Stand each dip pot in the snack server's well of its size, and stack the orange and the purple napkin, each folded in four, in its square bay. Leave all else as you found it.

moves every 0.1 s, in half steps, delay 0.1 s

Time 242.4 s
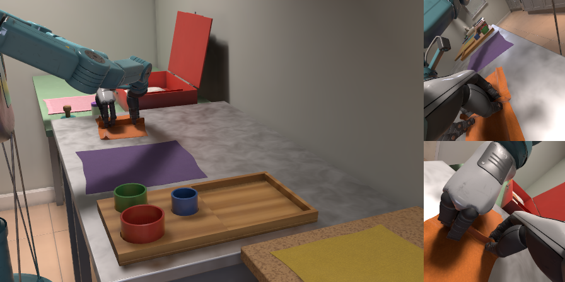C520 R434613639500600500478500598000t517538624i522552626m504549623e422556549 L413613631501600500446500584000t515461623i520447625m505447624e341552687

R498440500t502532484 L500440500t505470485m500510495e503466515
R500442500t502532484 L500442502
R500454500i497476488 L500454502
R500474500m499492496 L500474500t504469485i497522489m501511495
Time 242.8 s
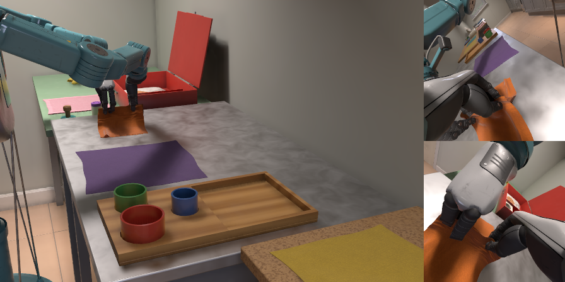C520 R434603639500600500478500598000t517539624i521552626m506549623e425551547 L413603631500600500446500584000t515461623i522448625m504447624e342545690

R500490500
Rt502532484 Li497523489
Ri497475488 L500500500
hold
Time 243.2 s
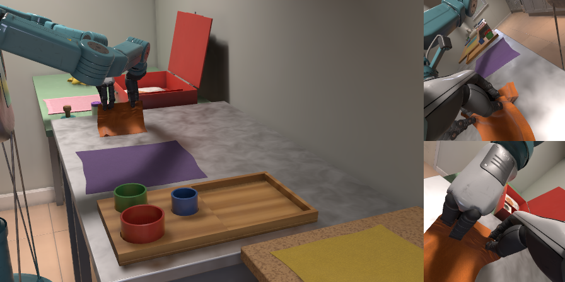C520 R434602639500600500478500598000t517539624i522552626m503548623e425551547 L413602631500600500446500584000t515462624i522448626m505447625e342545690

Rt502533484 Lt504468484
Rm502492496 Li497523488
R500498500t503533483i497475487 L500496500
R500478500 L500478500
